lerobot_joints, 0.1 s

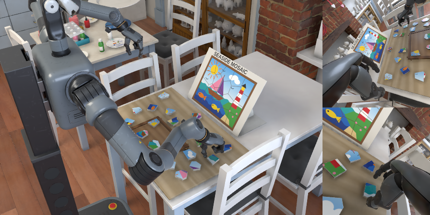R joints 14 59 -49 108 13 -53 70, 540 -268 786, 1 1 -100, 99 -12 1, 34, tips 17 11 123, 27 81 125, 6 44 75, -13 40 66. L joints 39 115 -50 124 125 -37 -32, 475 353 1018, -1 0 -100, -71 70 0, 26, tips 17 -17 124, 26 -75 125, 6 -43 75, -13 -40 66. Torso joints 681. Base. Camera -150 -1223 1903, 35 73 -59, 88 -47 -6
{"right_j1.pos": 14.0, "right_j2.pos": 59.4, "right_j3.pos": -48.9, "right_j4.pos": 107.6, "right_j5.pos": 13.2, "right_j6.pos": -52.6, "right_j7.pos": 70.0, "right_grip.pos": 36, "right_thumb_x.pos": 17.3, "right_thumb_y.pos": 11.4, "right_thumb_z.pos": 123.5, "right_index_x.pos": 26.6, "right_index_y.pos": 80.7, "right_index_z.pos": 125.0, "right_middle_x.pos": 5.6, "right_middle_y.pos": 43.8, "right_middle_z.pos": 75.0, "right_ring_x.pos": -13.1, "right_ring_y.pos": 40.5, "right_ring_z.pos": 66.3, "left_j1.pos": 39.4, "left_j2.pos": 114.6, "left_j3.pos": -49.5, "left_j4.pos": 124.0, "left_j5.pos": 125.1, "left_j6.pos": -37.4, "left_j7.pos": -32.1, "left_grip.pos": 27, "left_thumb_x.pos": 16.7, "left_thumb_y.pos": -17.3, "left_thumb_z.pos": 123.8, "left_index_x.pos": 26.1, "left_index_y.pos": -75.4, "left_index_z.pos": 125.4, "left_middle_x.pos": 5.6, "left_middle_y.pos": -43.5, "left_middle_z.pos": 74.5, "left_ring_x.pos": -13.1, "left_ring_y.pos": -40.2, "left_ring_z.pos": 66.3, "t1.pos": 680.9, "forward.pos": 0.0, "left.pos": 0.0, "turn_left.pos": 0.0}

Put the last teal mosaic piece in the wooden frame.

{"right_j1.pos": 14.0, "right_j2.pos": 59.4, "right_j3.pos": -48.9, "right_j4.pos": 107.2, "right_j5.pos": 13.3, "right_j6.pos": -52.1, "right_j7.pos": 69.9, "right_grip.pos": 36, "right_thumb_x.pos": 17.1, "right_thumb_y.pos": 11.9, "right_thumb_z.pos": 123.5, "right_index_x.pos": 26.5, "right_index_y.pos": 80.9, "right_index_z.pos": 125.0, "right_middle_x.pos": 5.6, "right_middle_y.pos": 43.4, "right_middle_z.pos": 75.1, "right_ring_x.pos": -13.1, "right_ring_y.pos": 40.5, "right_ring_z.pos": 67.0, "left_j1.pos": 39.3, "left_j2.pos": 114.6, "left_j3.pos": -49.5, "left_j4.pos": 124.1, "left_j5.pos": 124.9, "left_j6.pos": -37.4, "left_j7.pos": -31.9, "left_grip.pos": 27, "left_thumb_x.pos": 16.9, "left_thumb_y.pos": -17.5, "left_thumb_z.pos": 123.8, "left_index_x.pos": 25.8, "left_index_y.pos": -74.6, "left_index_z.pos": 125.4, "left_middle_x.pos": 5.6, "left_middle_y.pos": -43.5, "left_middle_z.pos": 74.1, "left_ring_x.pos": -13.3, "left_ring_y.pos": -40.0, "left_ring_z.pos": 66.2, "t1.pos": 680.9, "forward.pos": 0.0, "left.pos": 0.0, "turn_left.pos": 0.0}
